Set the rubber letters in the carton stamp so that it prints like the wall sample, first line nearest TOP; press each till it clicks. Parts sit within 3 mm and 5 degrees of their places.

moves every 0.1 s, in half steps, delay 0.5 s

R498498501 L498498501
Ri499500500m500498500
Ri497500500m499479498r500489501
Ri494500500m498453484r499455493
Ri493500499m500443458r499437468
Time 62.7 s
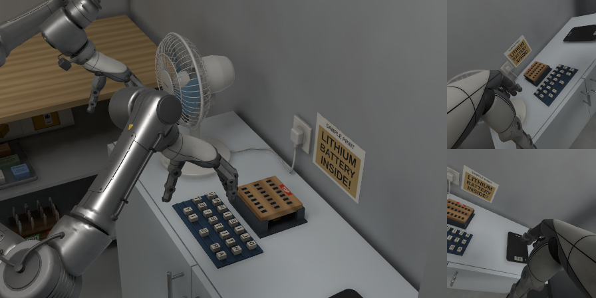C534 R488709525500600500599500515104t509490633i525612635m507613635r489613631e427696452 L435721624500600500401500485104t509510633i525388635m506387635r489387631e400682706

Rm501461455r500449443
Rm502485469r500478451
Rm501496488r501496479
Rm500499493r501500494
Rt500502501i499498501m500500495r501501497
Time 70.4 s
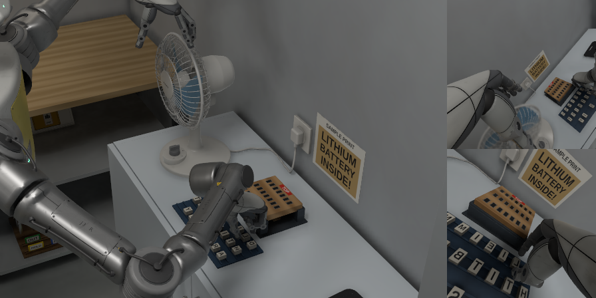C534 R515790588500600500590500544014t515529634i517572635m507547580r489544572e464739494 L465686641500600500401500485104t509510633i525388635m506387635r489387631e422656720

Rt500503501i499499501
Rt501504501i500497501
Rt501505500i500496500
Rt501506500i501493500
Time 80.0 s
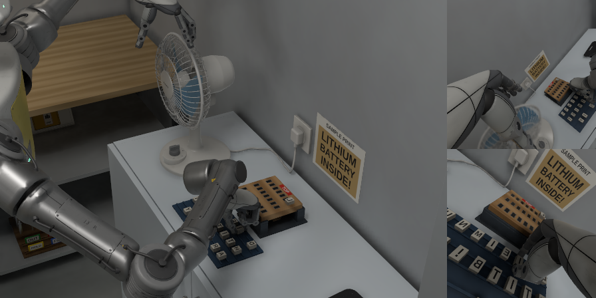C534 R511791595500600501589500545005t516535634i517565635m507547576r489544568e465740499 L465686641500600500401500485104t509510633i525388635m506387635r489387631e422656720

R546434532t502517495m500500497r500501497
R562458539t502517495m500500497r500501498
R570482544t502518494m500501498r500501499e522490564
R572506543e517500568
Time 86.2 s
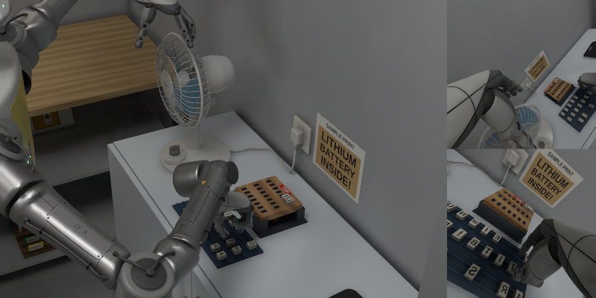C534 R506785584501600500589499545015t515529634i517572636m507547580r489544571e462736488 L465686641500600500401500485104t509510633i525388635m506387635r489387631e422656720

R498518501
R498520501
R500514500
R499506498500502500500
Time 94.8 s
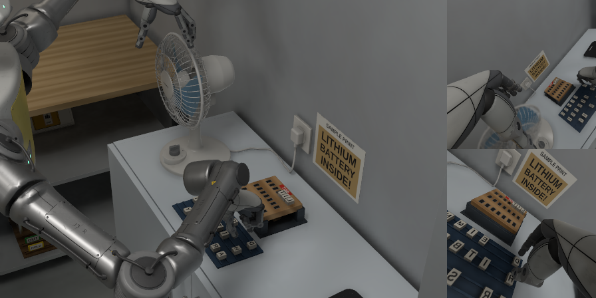C534 R512782580501600501589499545014t515529634i517572636m507547580r489544572e461734484 L465686641500600500401500485104t509510633i525388635m506387635r489387631e422656720

hold
hold
R497508499
R497518499
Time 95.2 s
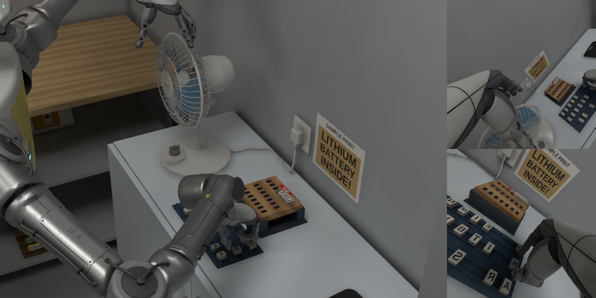C534 R510787576500600500589500545014t515529634i517572636m507547580r489544572e458735482 L465686641500600500401500485104t509510633i525388635m506387635r489387631e422656720

R498518501
R498512501
R498506501
hold
hold
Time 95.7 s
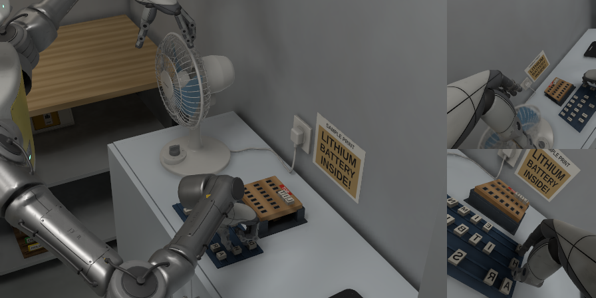C534 R509788576500600500589500545014t515529634i517572636m507547580r489544572e458736482 L465686641500600500401500485104t509510633i525388635m506387635r489387631e422656720

Rt500501500i500498500
Rt501504500i500495500
Ri500495500
Rt500504500i500494500
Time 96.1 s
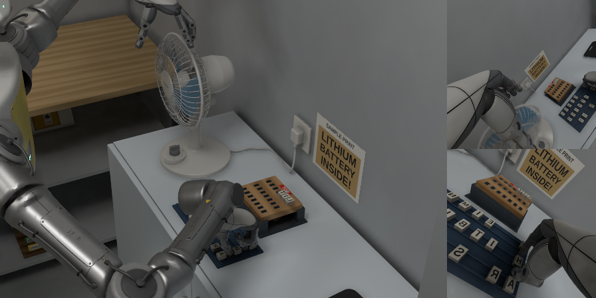C534 R509791576500600500589500545014t515529634i517572636m507547580r489544572e457737482 L465686641500600500401500485104t509510633i525388635m506387635r489387631e422656720

Rt500503500i500494500
Rt500501500i500496499
Rt501508498i502491497m500500498r500500498
Rt501515495i502486494m500500496r500500497
R498494501t502518494i503485494r500500497
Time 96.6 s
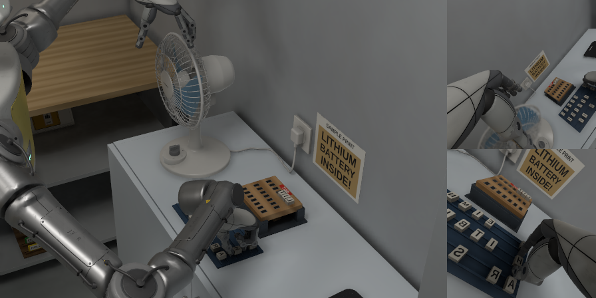C534 R509791576500600500589500545008t516533634i517567636m507547580r489544572e457737482 L465686641500600500401500485104t509510633i525388635m506387635r489387631e422656720

R501474504t502518494i503484494m500500497r500500497
R507452512t501517495m500500497r500500497
R519440533t501516495m500500497r500500497
R532438556t502516495m500500497r500500497
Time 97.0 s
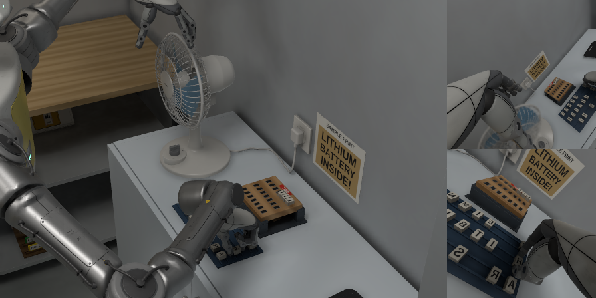C534 R509791576500600500589500545007t516533634i517565635m507547579r489544570e457737482 L465686641500600500401500485104t509510633i525388635m506387635r489387631e422656720

R541446570t502517495m500500497r500501497e547486574
R546460577t502517495m500500497r500501497e544492584
R547472580499500498500t502517495m500500497r500501497e542492589
R551480583t502517495m500501497r500501498e539488592
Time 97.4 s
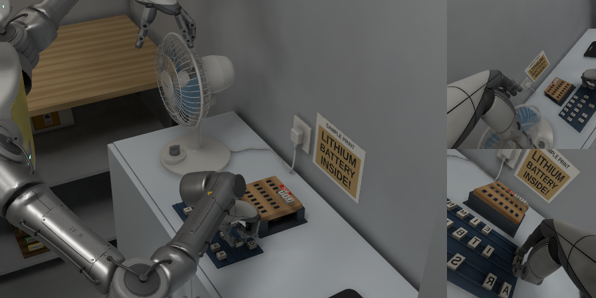C534 R511785578500600500589500545005t516534634i518564635m507547574r489544566e459735483 L465686641500600500401500485104t509510633i525388635m506387635r489387631e422656720

R551488583t502517495e532492595
R551494583t502517495m500501499r500501499e525494595
R547502579t502517495e519494591
R541508570t502517495e512496583
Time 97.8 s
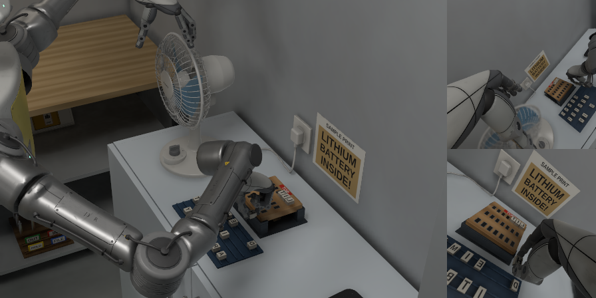C534 R522774596499600500589501545005t516534634i518565635m507547570r489545562e471730502 L465686641500600500401500485104t509510633i525388635m506387635r489387631e422656720

R532512550t502517495e505502564
R520514531501500497500
R509508514
hold
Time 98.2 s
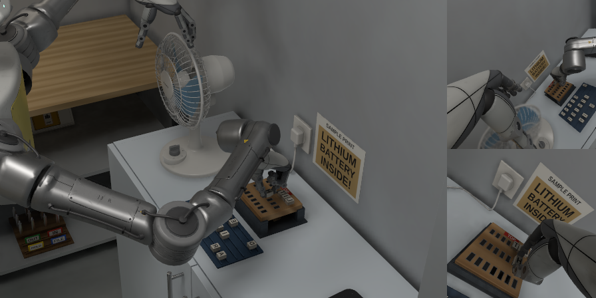C534 R532773612499600500589501545006t516535634i518565635m507548568r489546560e476729517 L465686641500600500401500485104t509510633i525388635m506387635r489387631e422655720

R499500496
hold
hold
hold
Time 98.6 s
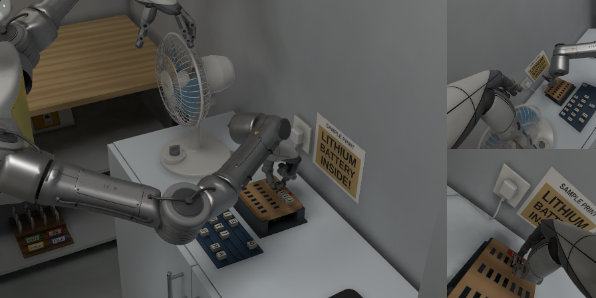C534 R538776622499600499589501545006t516534634i518565635m507548568r489546560e478728531 L465686642500600500401500485104t509510633i525388635m506387635r489387631e422655720

R499506496500504500500
R500514496500508500500
R500514496
R499510498
R497506499
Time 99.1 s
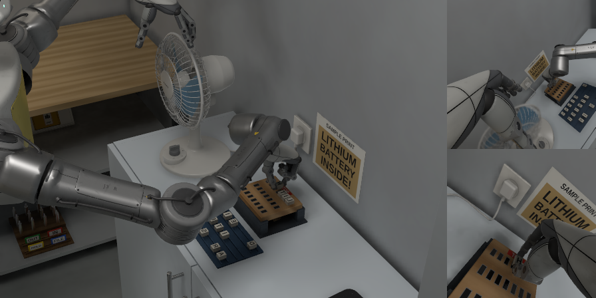C534 R538776622500600500589500545006t516534634i518565635m507548568r489546560e478728531 L465686642500600500401500485104t509510633i525388635m506387635r489387631e422655720

R497504499
R497504499
hold
hold
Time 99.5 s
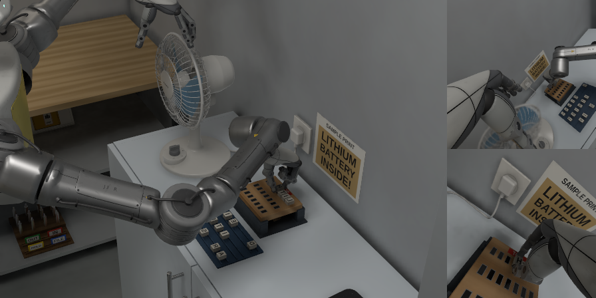C534 R538779622500600500591500542006t516534634i518565635m507548568r489546560e477729532 L465686642500600500401500485104t509510633i525388635m506387635r489387631e422655720

Rt502509498i501492498
Rt500499500i500499500
Ri500501500
hold
Rt500500499i500501500
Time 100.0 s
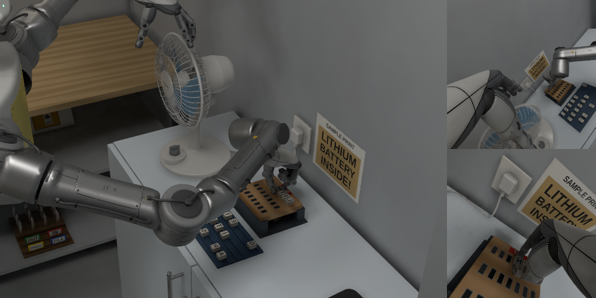C534 R538780622500600500591500542006t516534634i518565635m507548568r489546560e477730532 L465686641500600500401500485104t509510633i525388635m506387635r489387631e422656720

Rt500499500i500502500
Rt500496500i500505500
Ri499506500
Rt499496500i499506500
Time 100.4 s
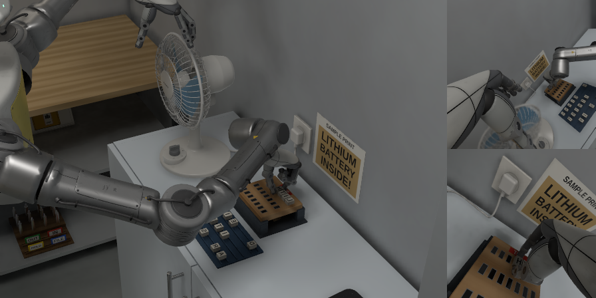C534 R538780622500600500591500542009t515532634i518565635m507548568r489546560e477730532 L465686642500600500401500485104t509510633i525388635m506387635r489387631e422656720

hold
R499494496t499497500
R499484496t499500500i499503500m500499512r500497511
R492476497t501508499i500495499m500499511r500497510
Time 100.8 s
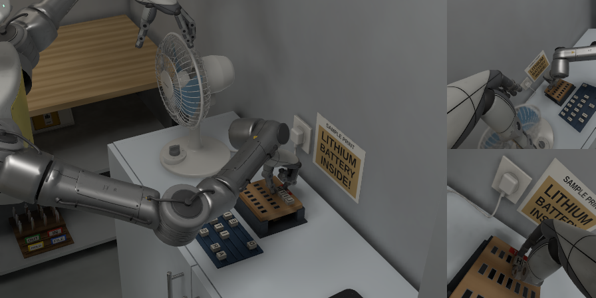C534 R538780622500600500591500542011t515531634i518568635m507548568r489546560e477730532 L465686642500600500401500485104t509510633i525388635m506387635r489387631e422656720

R482478492t501515497i501488497m500500504r500499504
R476488488t500499501i500500501m500500503r500500503
R475496490t499499501i499502501r500500502
R480504493t499492502i499506502m500500502
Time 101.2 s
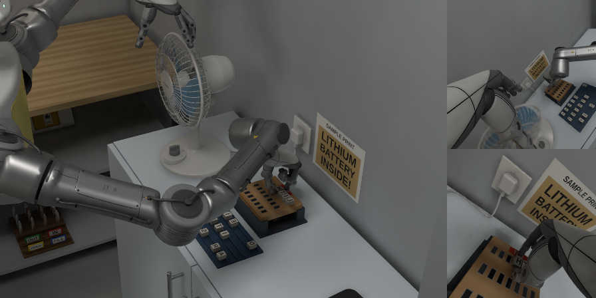C534 R538779622500600500591500542017t515527634i517573635m507547571r489545563e477729532 L465686642500600500401500485104t509510633i525388635m506387635r489387631e422656720

R488512496m500500501
R495516498
R497520499t500499500
R497524499
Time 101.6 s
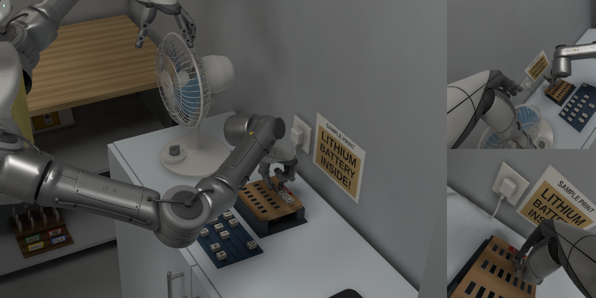C534 R535776620500600500591500542007t516534633i517568635m507547578r489543570e478728529 L465686642500600500401500485104t509510633i525388635m506387635r489387631e422655720

Ri500502501
hold
Ri500503501
Ri500504501
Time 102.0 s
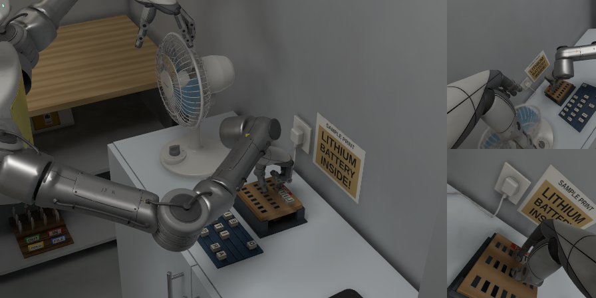C534 R533777620501600500591499542013t515529635i516571635m507547580r489543571e477729527 L465685641500600500401500485104t509510633i525388635m506387635r489387631e422655720

R489510493e496512501
R477488490i500505502
R455472483499498503500
R426460474i500499500
R406476465498496501500i500497499e491506452
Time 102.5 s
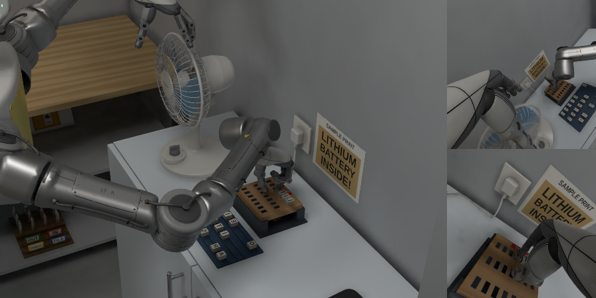C534 R533777620502600501591498542013t515530634i516570635m507547580r489543571e477729527 L465686641500600500401500485104t509510633i525388635m506387635r489387631e422656720

R400502463
R415534468499496503500
R438560478
R461568487499498503500
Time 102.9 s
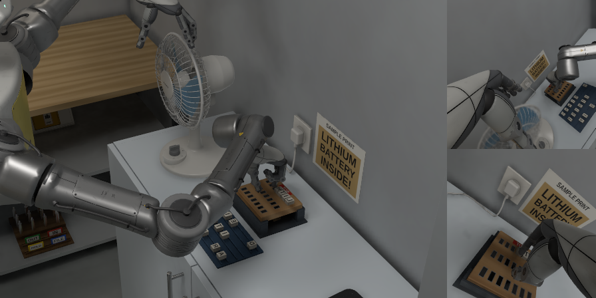C534 R524773617501600501590499543015t515530634i516575636m507547580r489544571e477729521 L466686642499600500401499485104t509510633i525388635m506387635r489387631e422656720

R478556493
R490534497e489524500
R497514499
hold
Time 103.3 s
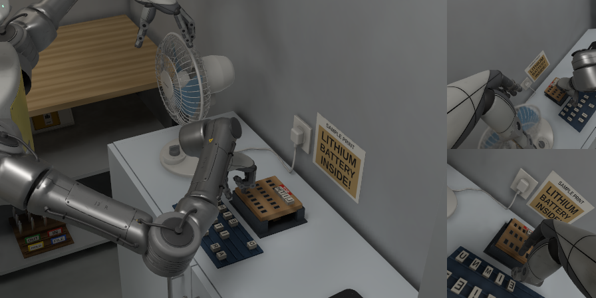C534 R507779610501600500589499545014t515529634i517573636m507547580r489544571e472735512 L465686641500600500401500485104t509510633i525388635m506387635r489387631e422656720

hold
R497498499
R497502499
R499512498
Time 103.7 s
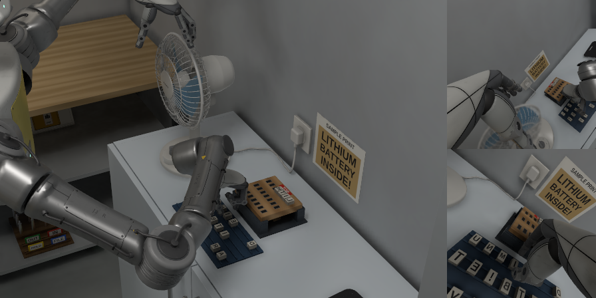C534 R504787610500600500589500545014t515529634i517573636m507547580r489544571e470739511 L465686641500600500401500485104t509510633i525388635m506387635r489387631e422656720

R499518498
R497516499
R497510499
hold
hold
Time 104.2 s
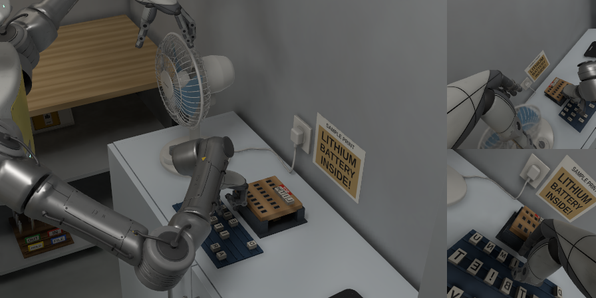C534 R504789610500600500589500545014t515529634i517573636m507547580r489544571e470740511 L465686641500600500401500485104t509510633i525388635m506387635r489387631e422656720

hold
Rt501504500i500496500
Rt501505500i500495500
Rt501505500i500494500
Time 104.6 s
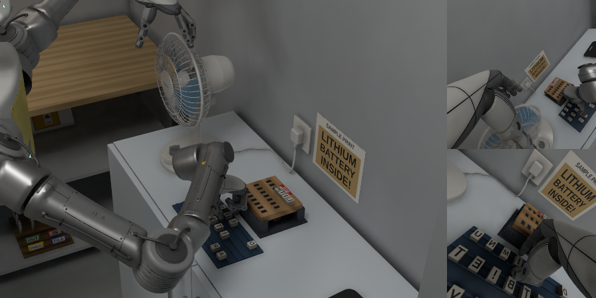C534 R504791610500600500589500545014t515529634i517573636m507547580r489544571e469741511 L465686641500600500401500485104t509510633i525388635m506387635r489387631e422656720

Rt501505500i501494500
Rt500499500i501494500
Rt501506498i501494498
Rt501513496i501488496m500500497r500500497
Rt502520494i502485494
R497486499t502518494m500500496r500500497
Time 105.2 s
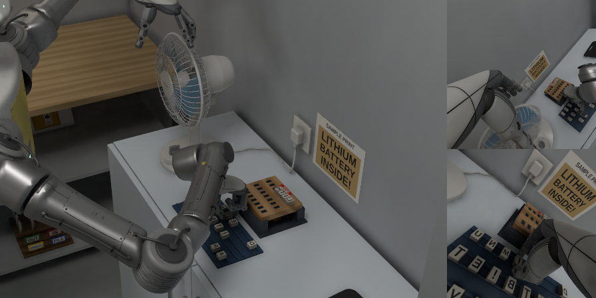C534 R504791610500600500589500545008t516533634i517568636m507547580r489544571e469741511 L465686641500600500401500485104t509510633i525388635m506387635r489387631e422656720

R500464500t502518494i503483494m500500497r500500497
R503440503t502518494m500500497r500500497
R508422505t502517495m500500497r500500497e519464510
R521416509t502517495m500500497r500501497e520462520
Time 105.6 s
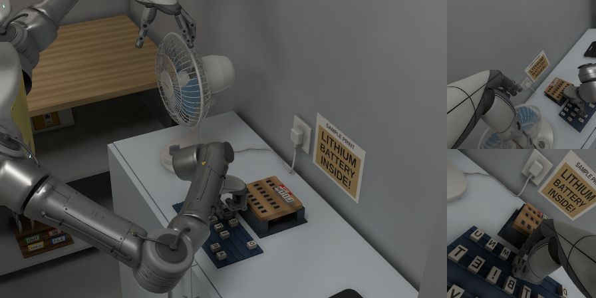C534 R504791610500600500589500545006t516534634i517565636m507547578r489544569e469741511 L465686641500600500401500485104t509510633i525388635m506387635r489387631e422656720

R534420517t502517494m500500497r500501497
R549434527t502518494m500500497r500501497
R564456534t502518494m500500497r500501498
R572482537t502517494m500501497
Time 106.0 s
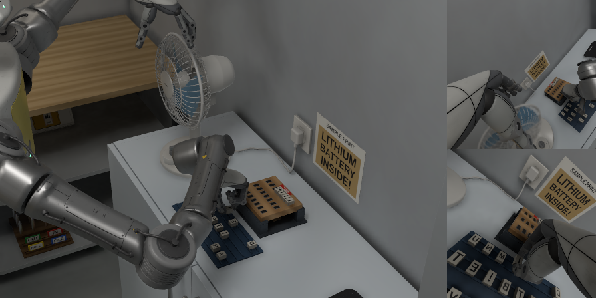C534 R505782610500600500589500545005t516535634i517565635m507547575r489544565e472735511 L465686641500600500401500485104t509510633i525388635m506387635r489387631e422656720

R574506538t502517495r500502499e509498557
R571524535t502517495
R563536530t502517495
R549538522t502517494
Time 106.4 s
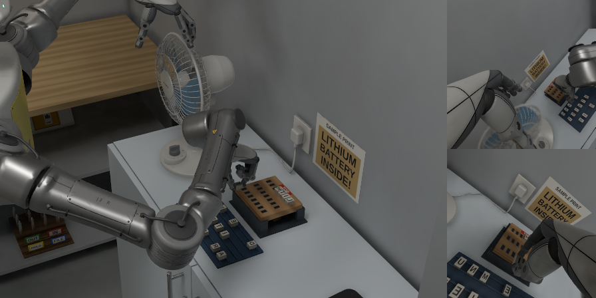C534 R514767615500600500589500545005t516536634i517566635m507547571r489545562e477727519 L465686641500600500401500485104t509510633i525388635m506387635r489387631e422656720

R530534512t502517494
R515524505t502517494
Rt502517494
R499502498t502517495
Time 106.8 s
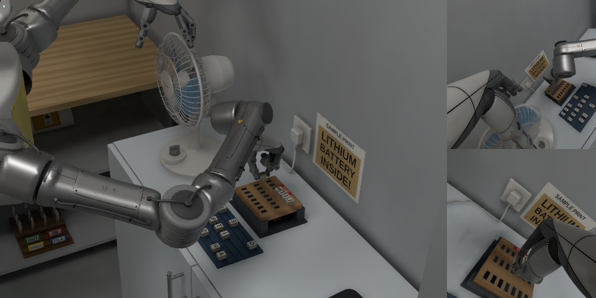C534 R530769623499600499589501545005t516535634i517565635m507548568r489547560e478726530 L465686642500600500401500485104t509510633i525388635m506387635r489387631e422656720

Rt502517495
Rt502517495
R497504499t502518494
R497512497500504500500t502518494
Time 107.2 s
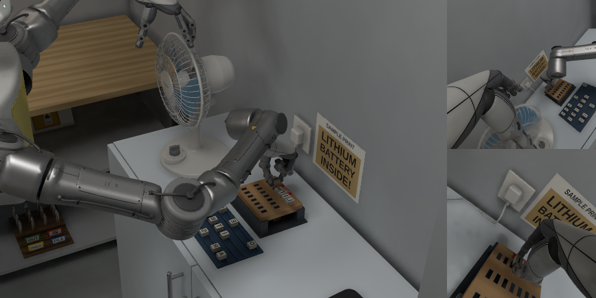C534 R536776626500600500589501545005t516535634i517566635m507548568r489547560e478728534 L465686642500600500401500485104t509510633i525388635m506387635r489387631e422656720

R499514496t502518494
R499512496502502499500t502518494
R497508499t502518494
R497506499t502518494
